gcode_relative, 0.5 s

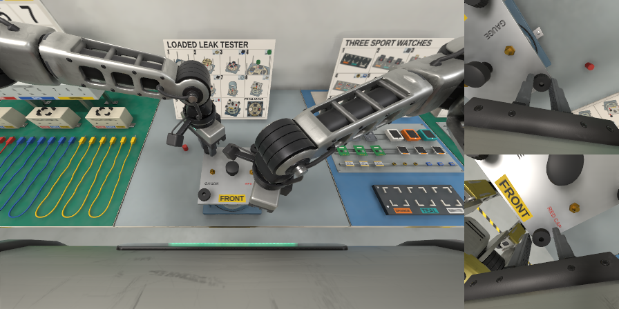R 230 -70 145, 0 0 -100, 95 -31 1, 40. L 369 70 146, 0 0 -100, 71 70 0, 28. Base. Head 0 58. Camera 109 0 526, 53 0 -85, 0 -100 0

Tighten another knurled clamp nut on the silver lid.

T1 G91 G1 X0.0 Y0.1 Z-0.4 A0.0 B0.3 C64.2 S39.6
T2 G91 G1 X0.1 Y-0.9 Z-0.1 A0.2 B0.0 C-64.3 S17.5
